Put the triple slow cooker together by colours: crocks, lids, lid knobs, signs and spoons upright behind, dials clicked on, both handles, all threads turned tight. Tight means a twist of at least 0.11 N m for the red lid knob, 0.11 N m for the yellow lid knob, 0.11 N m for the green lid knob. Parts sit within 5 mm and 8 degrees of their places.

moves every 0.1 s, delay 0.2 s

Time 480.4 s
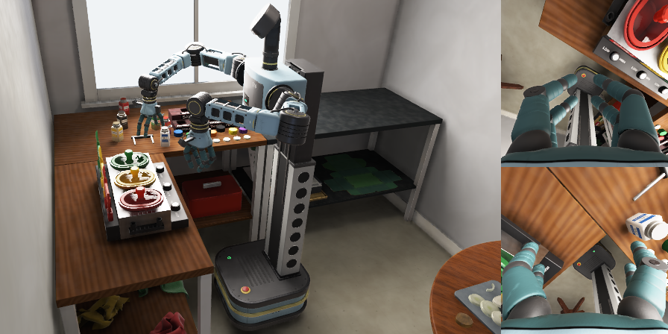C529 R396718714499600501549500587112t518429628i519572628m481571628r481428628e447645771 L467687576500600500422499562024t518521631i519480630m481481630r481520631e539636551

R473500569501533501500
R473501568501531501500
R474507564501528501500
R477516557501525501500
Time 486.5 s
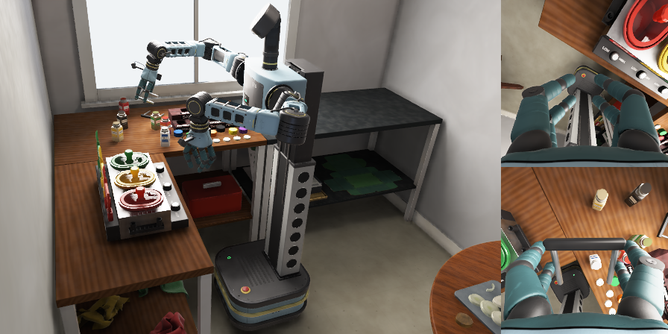C529 R389685731467594499496500600106t518439631i519562631m481555633r481445633e462643785 L466686577499600501422499563025t518521631i519479631m481479631r481521631e539635551

R522500452497466508500e504498501 L484486533510510511500
R522500453497466507500 L480483542515514514500
R522500453496466507500 L476481547521518517500
R522500452495466507500 L474480551525520519500
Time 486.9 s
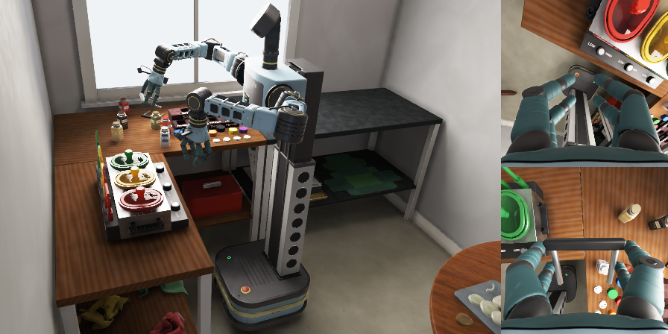C529 R396685718462592486464500593106t518439631i519562631m481555633r481445633e463643786 L462683585491599508428488568025t518521631i519479631m481479631r481521631e537634551

R522500451494466506500 L473479552528521519500
R522500451494466506500 L472479552529521518500
R522500451494466505500 L473480551528520515500
R522500450493466505500i500458502m500469501r500527501 L474482548525517513500
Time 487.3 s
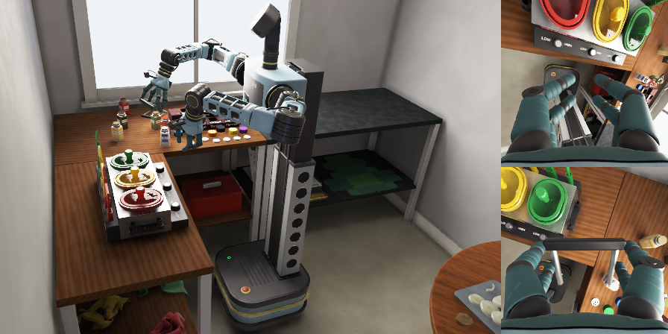C529 R403685702465588468432500574106t518439631i519562631m481555633r481445633e463643786 L452677601477590536449457575025t518521631i519479631m481479631r481521631e535635551

R522500449493467504500 L477487544520513509500e473504507
R522500447492467503500e479495484 L481495539514509506500
R523500445492466503500e475492479 L486503532
R524500443491466502500 L491507524504502502500
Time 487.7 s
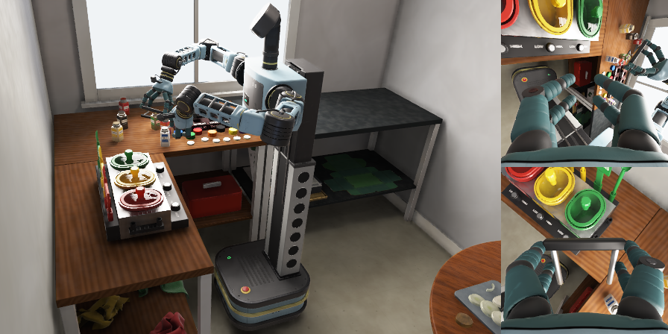C529 R411685686476584451410500544106t518439631i519562631m481555633r481445633e459643783 L443672616475575562470433568025t518521631i519479631m481479631r481521631e528638552

R525500441491466502500 L495507515
R526500437491467501500t500528503r500526501 L499504507501500501500
R527499435491468500500
R527499435492470499500
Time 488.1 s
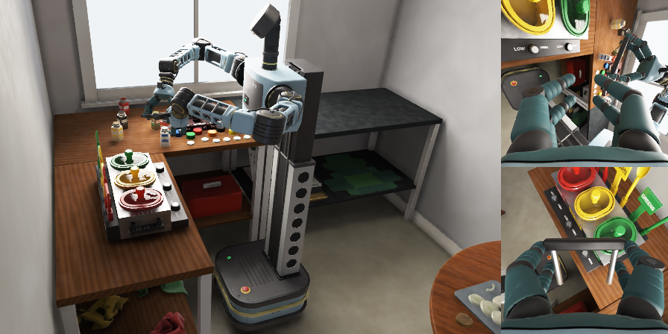C529 R420686666498578437400500504106t518439631i519562631m481555633r481445633e448640772 L439674624475571566474430566025t518521631i519479631m481479631r481521631e521638554

R526499439493474499500e469504452
R523500445494479499500e474503453
R519500455495485499500
R515500467496489499500
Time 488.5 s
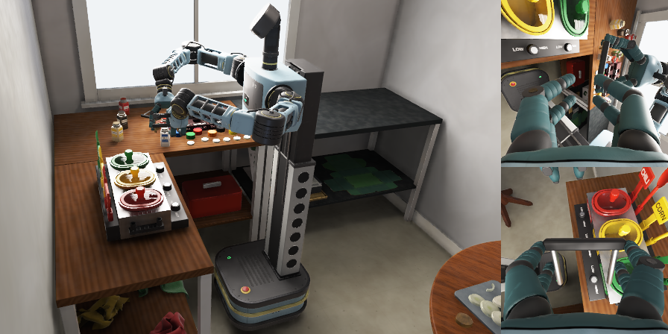C529 R428685649517574434403501476106t518439631i519562631m481555633r481445633e440641761 L439674624475571566474429566025t518521631i519479631m481479631r481521631e522638554

R511500479
R506499489
R503499496499499500500
hold
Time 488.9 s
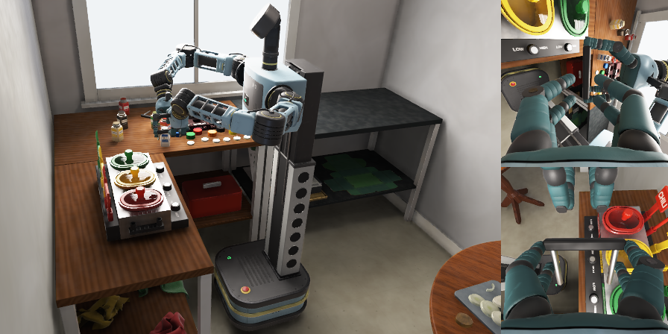C529 R433686638525571434406501465106t518439631i519562631m481555633r481445633e436642750 L439674624475571566474429566025t518521631i519479631m481479631r481521631e522638554

hold
Rt500529503i500457502m500470501r500525501
hold
hold
L501499502
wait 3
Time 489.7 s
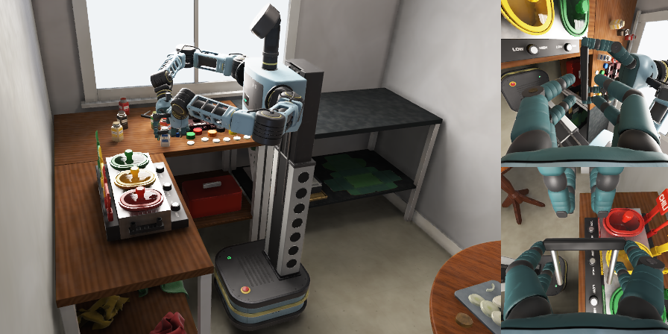C529 R434685637526571434407501464106t518439631i519562631m481555633r481445633e435642749 L439674624475571566474429566025t518521631i519479631m481479631r481521631e522638554

hold
R501499501 L499505505
L497510510500500499500
L495516515
L495518517
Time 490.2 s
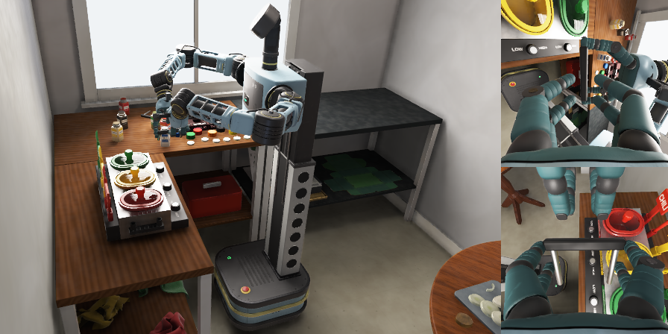C529 R434685637526571434407501464106t518439631i519562631m481555633r481445633e435642749 L438675625475571566474429566025t518521631i519479631m481479631r481521631e520638554

L496517517
R501500501 L497513514
Rt500530504i500456502r500524502 L499509509
L500504505
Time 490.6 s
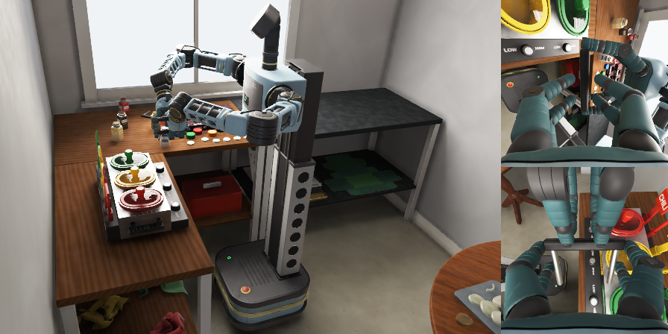C529 R433686638526571434407501464106t518439631i519562631m481555633r481445633e435642749 L436680630476571566473430566025t518521631i519479631m481479631r481521631e516640556

hold
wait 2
Lt500495500i500504500m500505500r500496500
hold
Lt500495500m500505500r500496500
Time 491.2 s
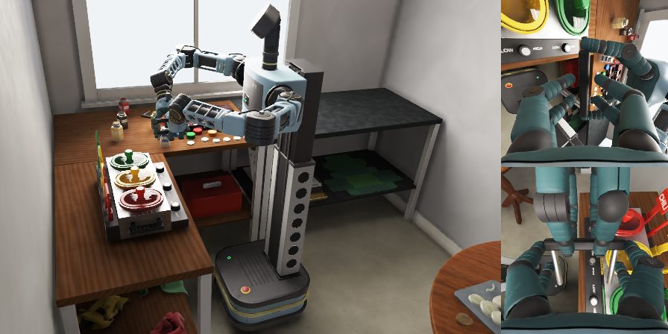C529 R433686638526571434407501464106t519439631i519562631m481555633r481445633e435642749 L436682632475571566473429566024t518520631i519480631m481480631r481520631e515640556

Lt500494500i500504500m500505500r500496500
Lt500495500i500504500m500505500r500496500
Lt500495500m500505500r500496501
Lt500499500i500504501m500501500r500496501
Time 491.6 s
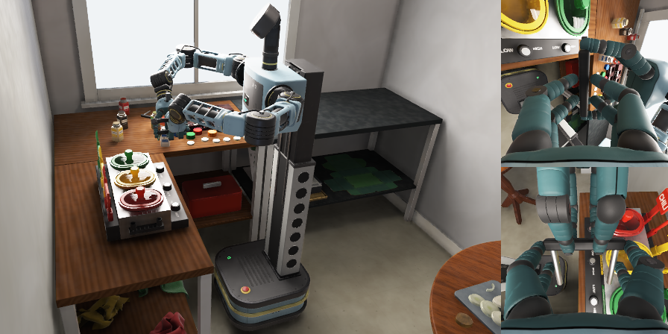C529 R433686638526571434407501464106t519439631i519562631m481555633r481445633e435642749 L436682632475571566473429566013t518513631i519484631m481485631r481515631e516640556

Li500499500r500495500
Lt500497499i500501500m500503499r500498499
Lt500483492i500523488m500526487r500477488
Lt500470482i500541471m500543469r500460471
Lt500463472i500549454m500550451r500452454
R501499501t500531503i500455501m500471501 Lm500549452
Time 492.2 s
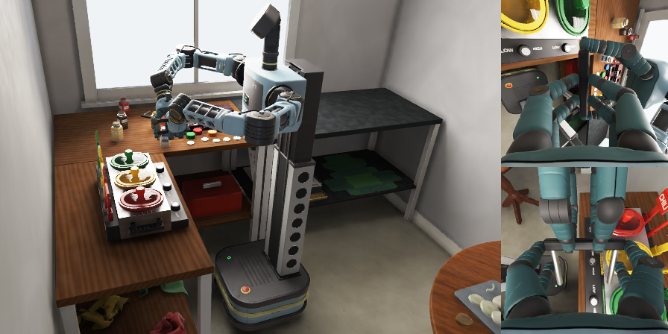C529 R433686638526571434407501464106t519439631i519562631m481555633r481445633e435642749 L436682632475571566474429566007t518511631i519487630m481487631r481511631e516640556

Li500547455
Lt500465474r500454455
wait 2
Rt500515503i500477504m500486502r500512502
Rt499500500i500499500m500499500r500499500
Rt500498500i500502500m500502500r500498500
Rt500496500i500504500m500504500r500496500
Rt500491497i500509497m500512497r500489497
Rt500491497i500509497m500513497r500488497
Rt500495498i500505498m500510497r500490497
Rr500494497
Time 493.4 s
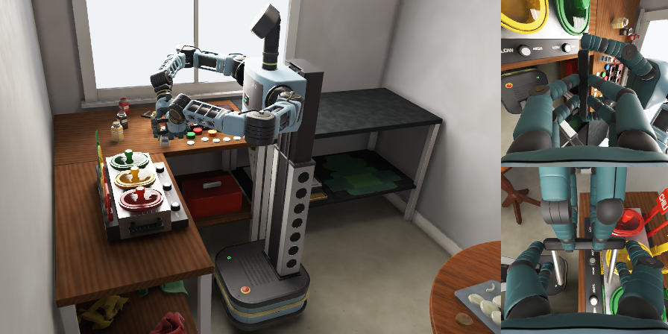C529 R433686638526571434407501464112t518432630i519568630m481563631r481438632e435642749 L436682632475571566473430566006t518510630i519487630m481488631r481510631e515640556

Ri500499500r500497498
Rm500501499
R500497503m500501499
R499492507r500499500
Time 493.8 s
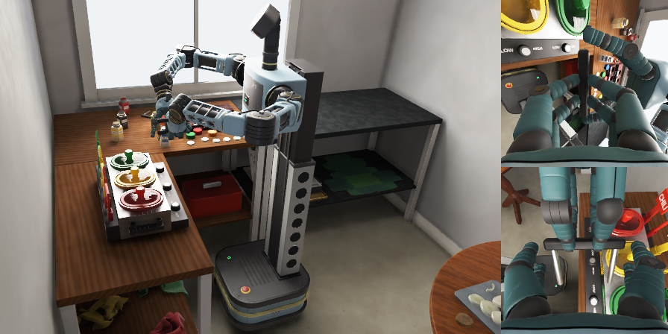C529 R433686638526571434407501464112t518429628i519571628m481570629r481430629e435642749 L436682632475571566473430566006t518510630i519487630m481488631r481510631e516640556

R497486513
R495480519
R494478521
R495480519
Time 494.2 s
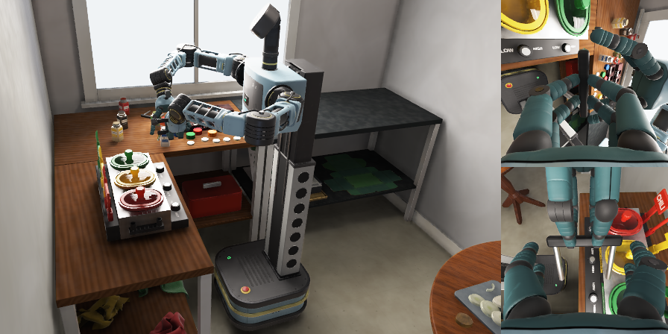C529 R432682641526571434407500464112t518429628i519571628m481571628r481429628e436641752 L436682632475571566473429566006t518510630i519487630m481488631r481510631e516640556

R497486514
hold
hold
hold
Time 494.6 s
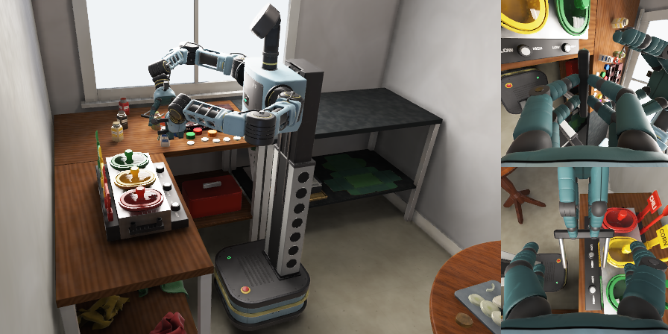C529 R430677646526571434407500464112t518429628i519571628m481571628r481429628e438641755 L436682632475571566473430566006t518510630i519487630m481488631r481510631e516640556

Lt501466475i500547454r500454454
hold
R501499501 L501499499
R500500507501500501500 L499499493499500500500
R499502515503500501500 L497499484497500499500
R497504526506500502500 L494499472495500498500
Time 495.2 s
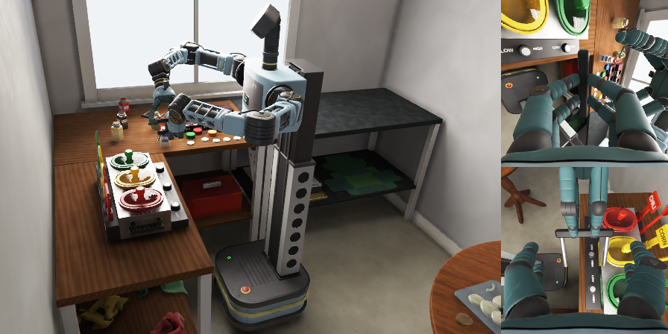C529 R430677646526571434407501464112t518429628i519571628m481571628r481429628e438640756 L436682631475571566473430566006t519510630i519487630m481488631r481510630e516640556

R494505537510500503500 L491499460493500498500
R492507549516499505500 L488499447489500497500
R490508558521499507500e513489519 L486499438486500496500e497490503
R490510563525499508500e513487517 L485498432483500495500
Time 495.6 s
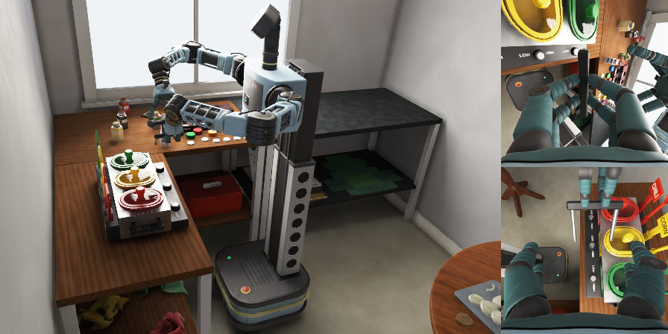C529 R428679657523577441407500464112t518429628i519571628m481571628r481429628e441640761 L433682620477576561472435571006t519510630i519487630m481488631r481510630e517640556

R489510566527500509500 L484498430480501494500
R489510567529500509500 L484498429479501493500
R489510567529500510500 L484498429478500493500
R489510564528500509500 L483498429478500493500
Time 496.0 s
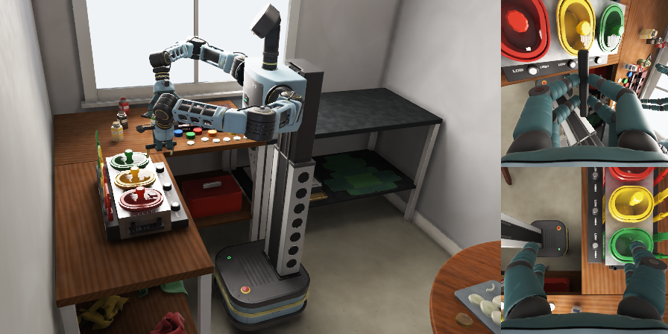C529 R423682677514592464407500464112t518429628i519571628m481571628r481429628e445637768 L429682597484588545468452582006t519510630i519487630m481488631r481510630e514636558

R490510560525500508500 L483499430477500494500
R491509553520500506500 L484505431478500494500
R493507546515500505500 L486514436479500494500
R495505535511500503500 L490531452481500495500
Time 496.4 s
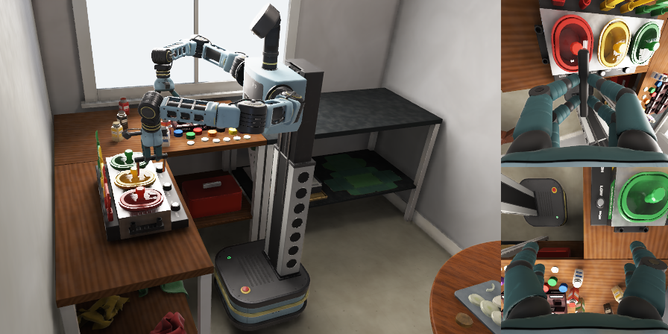C529 R419686695505599487407500464112t518429628i519571628m481571628r481429628e448636771 L425682576491596527466472590006t519510630i519487630m481488631r481510630e508634561

R497504525507500502500 L494546471484501496500t499466476m500549451
R499502515505500501500 L498552486487501497500
R500501507 L500549494491500498500
L501539499494500499500
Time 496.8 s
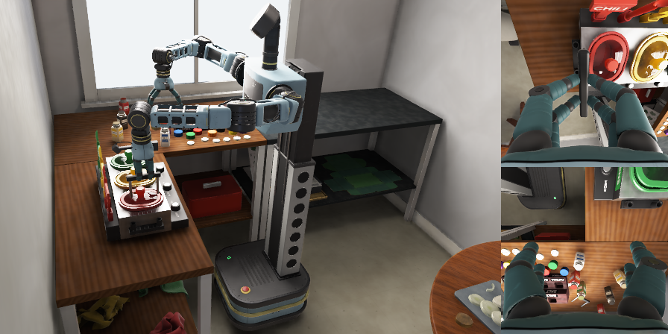C529 R416688707501600499407500464112t518429628i519571628m481571628r481429628e451638775 L422695560498600507465493593006t518510630i519487630m481488631r481510630e500637567

L502527500
L502516500
hold
hold
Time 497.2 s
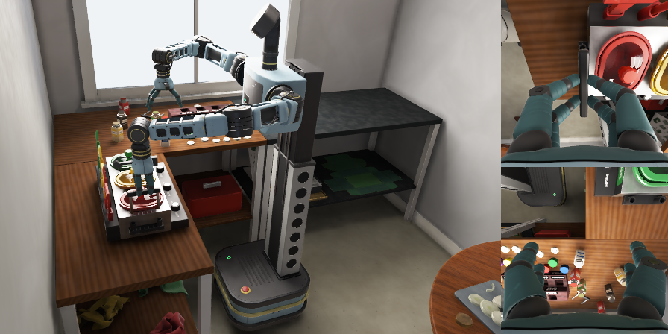C529 R416688708501600500407501464112t518429628i519571628m481571628r481429628e451638775 L422705560500600502465498594006t518510630i519487630m481488631r481510630e499640567

hold
hold
L501505501
L502512501500499500500
L502517501e495504504
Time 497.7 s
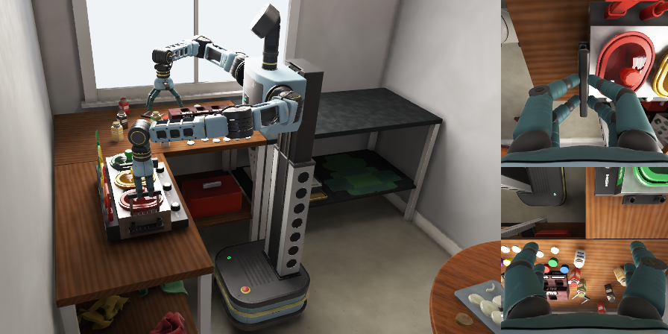C529 R416688708501600500407501464112t518429628i519571628m481571628r481429628e451638775 L422706560499600502465498594006t518510630i519487630m481488631r481510630e499641567

Re500496499 L502518500e496505503
L502516500
L502515500
L502513500
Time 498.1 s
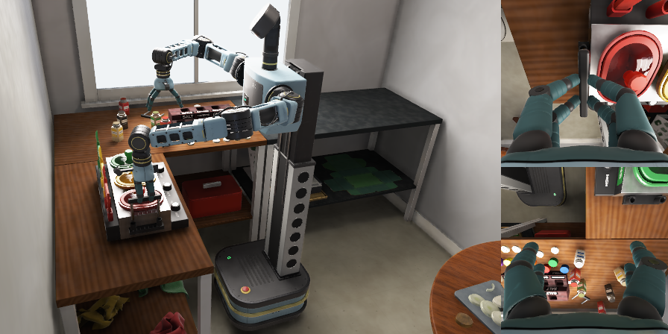C529 R416688708501600500407501464112t518429628i519571628m481571628r481429628e451637775 L422712560500600502464498593006t518510630i519487630m481488631r481510630e498643567

L501511500
L501507501
hold
hold
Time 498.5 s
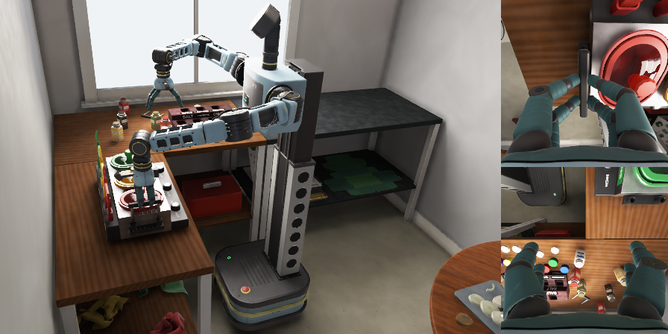C529 R416688708501600500407501464112t518429628i519571628m481571628r481429628e451637775 L422715560499600502464498593006t518510630i519488630m481488631r481510630e498644568

Li500547453
Lt501467477
hold
L502504500
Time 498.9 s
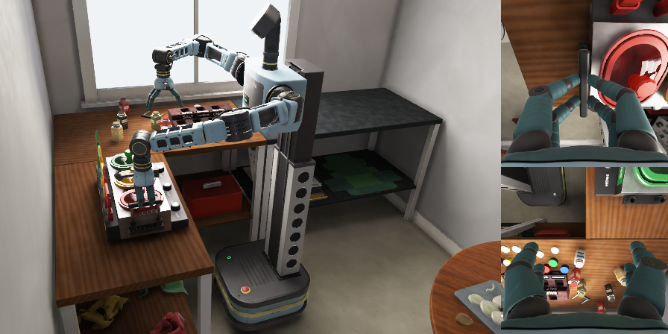C529 R416688708501600500407501464112t518429628i519571628m481571628r481429628e451637775 L422716560499600501464499593006t518510630i519488630m481488631r481510630e497644568

L502507500
L502510500
L501514501
L501518501
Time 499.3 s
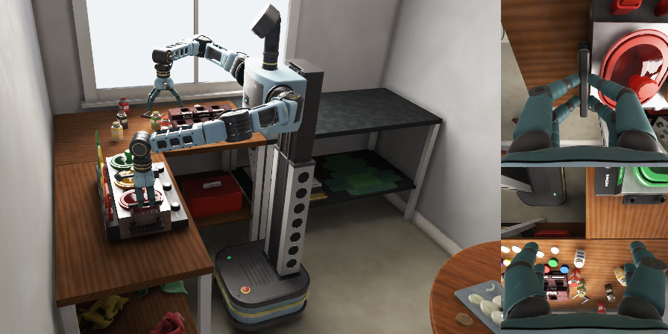C529 R416688708501600500407501464112t518429628i519571628m481571628r481429628e451637775 L422716560499600501464498593006t519510630i519488630m481488631r481510630e497645568

L501519500
L502518500
L502516500501500500500
L502513500t500465473i500547456m500548453
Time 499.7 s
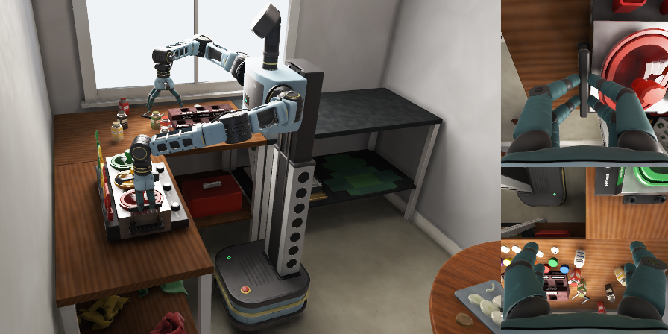C529 R416688708501600500407501464112t518429628i519571628m481571628r481429628e451637775 L422721560499600501464499593006t519510630i519488630m481488631r481510630e496647569

hold
L502512500
L502509500
L502506500
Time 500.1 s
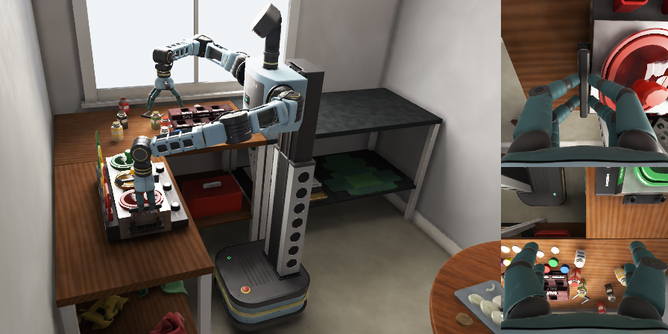C529 R416688708501600500407501464112t518429628i519571628m481571628r481429628e451637775 L422721560499600502464498593006t519510630i519488630m481488631r481510630e496648569

L502503500
L502501500
hold
hold
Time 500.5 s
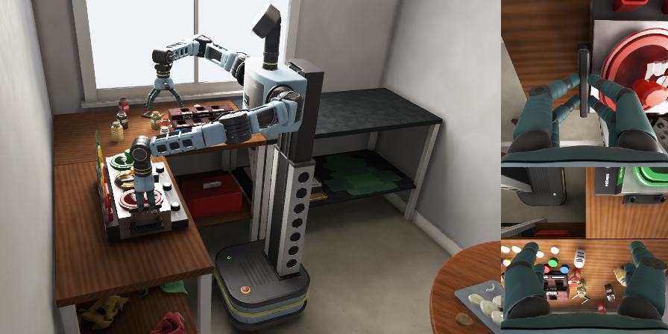C529 R416688708501600500407501464112t518429628i519571628m481571628r481429628e451637775 L422721560500600502464498593006t519510630i519488630m481488631r481510630e496647569

hold
Lt500480490i500529483m500531482r500471482
Lt500501500i500501500m500501500r500500499
Lt500502500i500498500m500498500r500502500
Lt500504500i500496500m500496500r500504500
Lt500507500i500493500m500493500r500508500
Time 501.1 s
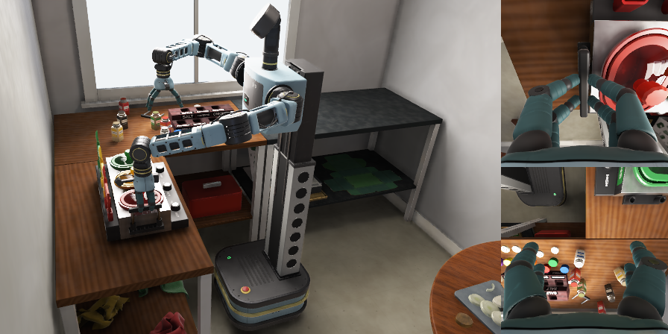C529 R416688708501600500407501464112t518429628i519571628m481571628r481429628e451637775 L422720560500600502464498593009t519512630i519486630m481487631r481512631e497647568

Lt500509500i500492500m500493499r500509500
Lt500506500i500495500r500506500
Lm500498500
hold
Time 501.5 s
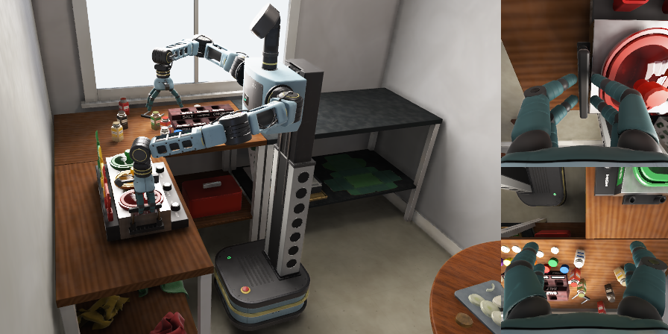C529 R416688708501600500407501464112t518429628i519571628m481571628r481429628e451637775 L422721560500600502464498593024t519520630i519479631m481480631r481520631e497647568

Li500501500
hold
Lt500500501
Li500500501
hold
R501500502500501500500t500499499i500501499m500501499r500499499 L501498500
R499502507500505500500 L501493500
R496505514500511500500 L502485500
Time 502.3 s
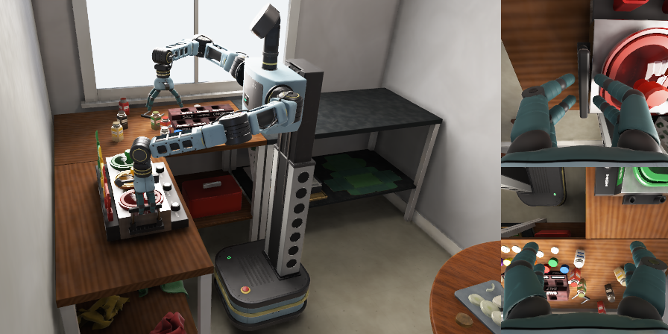C529 R416688708501600500407501464112t518429628i519571628m481571628r481429628e451637775 L422721560500600502464498593026t519521631i519479631m481479631r481521631e497647568

R492510524500520501500i500501500m500501500 L503473501
R489513533500528501500 L506464502
R487515539500537500500 L518459506
R486516541500544500500 L532459511
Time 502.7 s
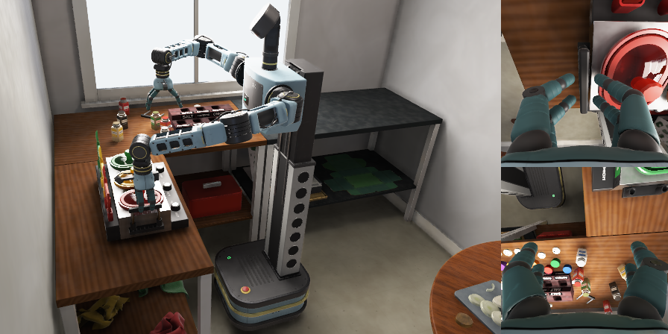C529 R413690712500600500403501477112t518428627i519572628m481572628r481428628e454639778 L422716560499600502464498593026t519521631i519479631m481479631r481521631e498644567

R486516540501548500500 L546463515
R487515538501549500500 L556467518500500499500
R488514536501549500500 L562471519e550482475
R488513535501549501500 L563472520499500499500e550486479
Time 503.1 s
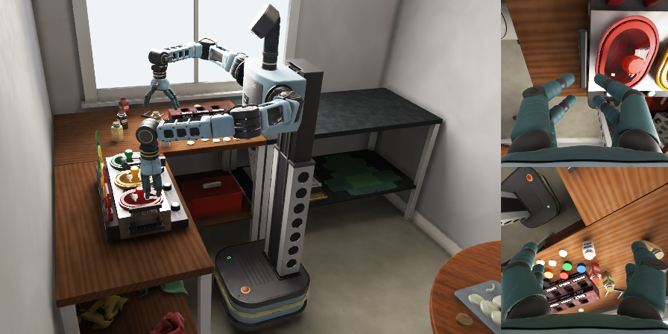C529 R408695725501600500403501525112t518428627i519572628m481572628r481428628e459642783 L432703564499600502464498593026t519521631i519479631m481479631r481521631e511636559

R488513534501549501500 L562474520
R488513533501549501500 L558476520
R488513533501549500500 L552479517
R489513532501549500500 L544482514
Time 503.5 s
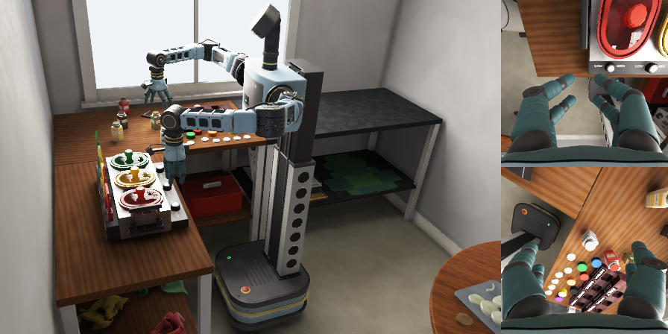C529 R403699736501600500431501572112t518428627i519572628m481572628r481428628e462644785 L451694571499600500464500593026t519521631i519479631m481479631r481521631e528633553

R489512531501549500500 L533486511500500498500
R489512531501550500500 L524490508
R489512531501550500500 L515494505
R489512531501550500500
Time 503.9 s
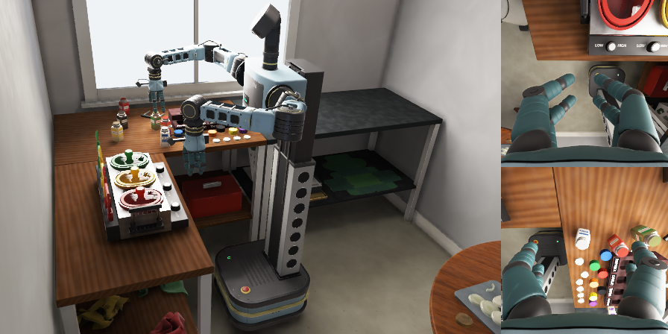C529 R399703745501600500472501596112t518428627i519572628m481572628r481428628e463645786 L463689576499600500464500593026t519521631i519479631m481479631r481521631e537634551

R489512531500549500500
R489512532500549500500
R489513533500549500500
R489513534501549500500e496498497 Le500500500
